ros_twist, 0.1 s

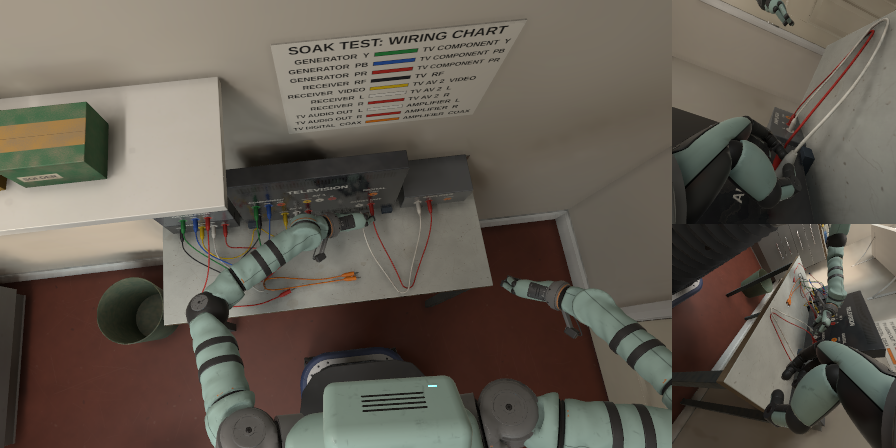R 344 -401 124, 39 -12 -91, 28 96 0, 8, tips 15 25 90, 15 55 92, 5 37 62. L 565 -49 64, 38 -35 -85, 1 93 -38, 2, tips 14 -28 91, 16 -48 92, 5 -37 54. Base. Camera 226 63 1218, 28 -3 -96, -11 -99 0

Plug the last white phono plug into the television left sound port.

right_twist: {linear: {x: 0.000, y: 0.000, z: 0.000}, angular: {x: 0.00, y: 0.00, z: 0.00}}
right_gripper: {position: 0.008}
right_thumb: {thumb_x: 0.000, thumb_y: 0.000, thumb_z: 0.000}
right_index: {index_x: 0.000, index_y: 0.000, index_z: 0.000}
right_middle: {middle_x: 0.000, middle_y: 0.000, middle_z: 0.000}
left_twist: {linear: {x: 0.014, y: -0.008, z: -0.019}, angular: {x: 0.00, y: 0.00, z: 0.00}}
left_gripper: {position: 0.000}
left_thumb: {thumb_x: 0.000, thumb_y: 0.000, thumb_z: 0.000}
left_index: {index_x: 0.000, index_y: 0.000, index_z: 0.000}
left_middle: {middle_x: 0.000, middle_y: 0.000, middle_z: 0.000}
cmd_vel: {linear: {x: 0.000, y: 0.000}, angular: {z: 0.00}}
